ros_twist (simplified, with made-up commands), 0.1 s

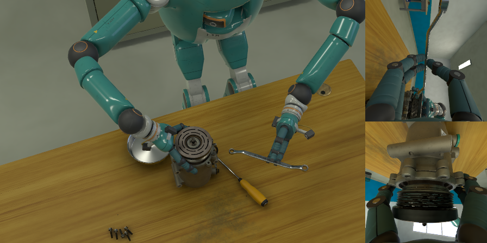R 605 -261 151, 19 67 -72, -98 19 -7, 124, tips 0 -72 145, 12 75 146, -12 63 146. L 734 -50 207, 76 -64 -5, 5 -2 100, 1, tips 0 9 145, 12 -9 146, -12 -9 146. Camera 1522 -479 1729, -54 12 -83, 28 96 -4

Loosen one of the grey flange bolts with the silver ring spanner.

right_twist: {linear: {x: 0.000, y: 0.000, z: 0.000}, angular: {x: 0.00, y: 0.00, z: 0.00}}
right_gripper: {position: 0.101}
right_thumb: {thumb_x: 0.000, thumb_y: 0.127, thumb_z: 0.010}
right_index: {index_x: 0.000, index_y: -0.071, index_z: 0.024}
right_middle: {middle_x: 0.000, middle_y: -0.077, middle_z: 0.010}
left_twist: {linear: {x: 0.000, y: 0.000, z: 0.000}, angular: {x: 0.00, y: 0.00, z: 0.00}}
left_gripper: {position: 0.000}
left_thumb: {thumb_x: 0.000, thumb_y: 0.000, thumb_z: 0.000}
left_index: {index_x: 0.000, index_y: 0.000, index_z: 0.000}
left_middle: {middle_x: 0.000, middle_y: 0.000, middle_z: 0.000}
